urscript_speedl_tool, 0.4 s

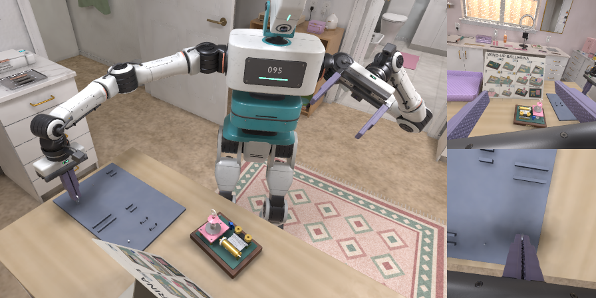R -431 707 620, 0 100 0, -56 0 -83, 2. L 307 370 616, -68 30 -67, -73 -29 61, 128. Base. Camera 1562, 3 62 78, 100 -6 0

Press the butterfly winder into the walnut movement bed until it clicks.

speedl(in_tool([0.016, -0.009, -0.061, 0.00, 0.00, 0.00]), a=5) # right
rq_move(255) # right
speedl(in_tool([0.000, 0.000, 0.000, 0.00, 0.00, 0.00]), a=5) # left
rq_move(0) # left
set_base([0.000, 0.000, 0.000])
